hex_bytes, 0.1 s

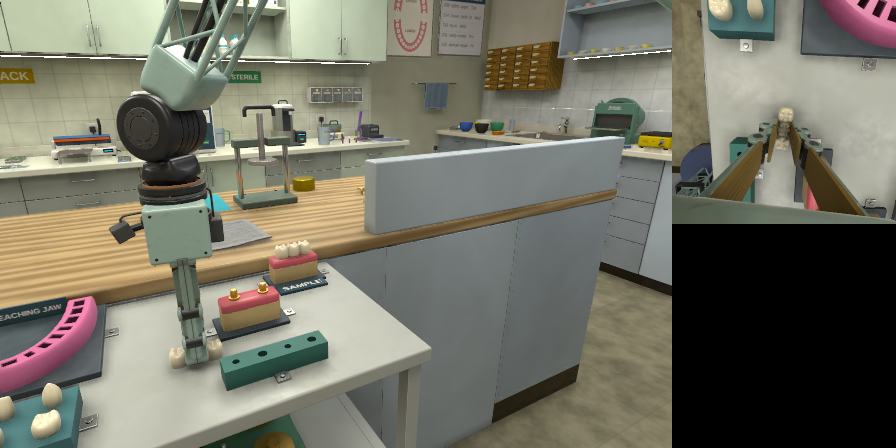R -231 376 553, 0 100 0, -36 0 93, 23. Camera 408, 0 31 95, 100 1 0

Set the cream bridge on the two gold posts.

8008007A6800800800EBD
